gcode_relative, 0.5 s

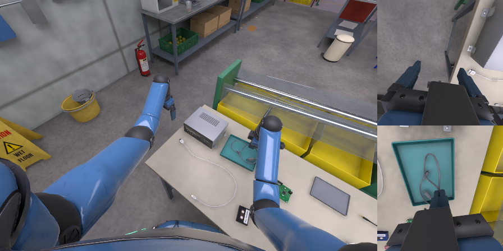R 555 -256 881, 15 0 -99, 94 -31 14, 3. L 691 218 905, 0 0 -100, -51 -86 0, 94. Base. Camera 104 10 1606, 59 8 -80, 14 -99 0

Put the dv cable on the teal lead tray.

T1 G91 G1 X13.5 Y4.4 Z-44.1 A-0.4 B6.4 C14.2 S0.0
